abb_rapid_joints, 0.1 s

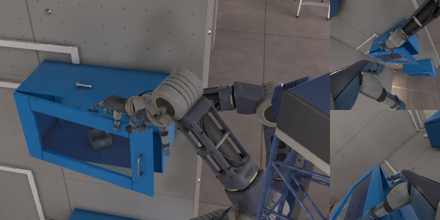R joints -52 5 -2 99 -67 21 77, 613 263 1476, 45 28 -85, 76 37 53, 60, tips 13 -10 103, 13 89 104, 5 36 62, -9 34 55. L joints -9 -36 -29 70 -5 107 -23, 262 289 1649, 0 0 -100, -100 0 0, 81, tips 13 10 103, 18 -89 104, 3 -89 105, -11 -90 102. Torso joints 722. Camera -332 642 2234, 68 -44 -59, -54 -84 0
T_ROB_R: MoveAbsJ [-51.8,5.0,-2.5,98.7,-67.2,21.1,76.6], vmax, fine, tool0;
T_ROB_R: g_MoveTo 60.4;
T_ROB_R: Set_thumb [13.3,-10.2,103.4];
T_ROB_R: Set_index [12.6,89.2,103.7];
T_ROB_R: Set_middle [5.4,36.5,62.2];
T_ROB_R: Set_ring [-8.6,33.9,55.4];
T_ROB_L: MoveAbsJ [-9.2,-36.4,-29.0,70.0,-4.9,107.1,-23.2], vmax, fine, tool0;
T_ROB_L: g_MoveTo 80.6;
T_ROB_L: Set_thumb [12.6,10.3,103.3];
T_ROB_L: Set_index [17.8,-89.0,104.3];
T_ROB_L: Set_middle [3.3,-89.5,105.3];
T_ROB_L: Set_ring [-10.6,-90.1,102.1];
Set_torso [722.0];

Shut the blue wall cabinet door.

T_ROB_R: MoveAbsJ [-49.9,4.4,-4.3,99.5,-69.9,21.7,76.3], vmax, fine, tool0;
T_ROB_R: g_MoveTo 60.3;
T_ROB_R: Set_thumb [12.5,-9.7,103.8];
T_ROB_R: Set_index [12.9,89.2,103.9];
T_ROB_R: Set_middle [5.4,36.4,61.8];
T_ROB_R: Set_ring [-8.6,34.1,55.1];
